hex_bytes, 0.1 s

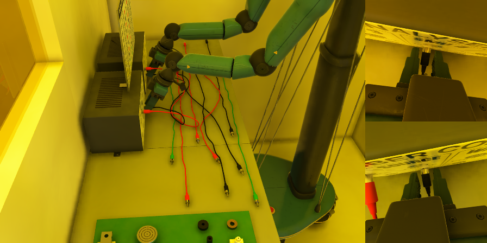R -165 836 1413, -50 87 -3, -6 0 100, 24. L -152 836 1155, -50 87 -2, -5 0 100, 24. Base. Camera 895, -1 62 78, 100 2 0

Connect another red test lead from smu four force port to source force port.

7E07FF77C7F2800819BDE7DF7FF77F80A7FC7E9BDD800800800
